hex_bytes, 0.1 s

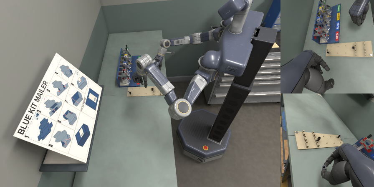R 49 1017 1054, 0 99 -15, -70 -11 -71, 2, tips 15 34 124, 16 58 126, 7 44 68, -10 41 61, -21 40 55. L -53 833 766, 15 96 -22, 54 -26 -80, 12, tips 15 -27 124, 15 -65 125, 7 -43 74, -10 -40 66, -22 -39 60. Base. Camera 1074, -7 77 64, 100 9 0

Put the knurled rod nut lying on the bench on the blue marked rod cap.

7F18037E581895E8C4FF9800800800800800800800800800800800800800800800800800800800800800E0D800800800800800800800800800800800800800800800800800800
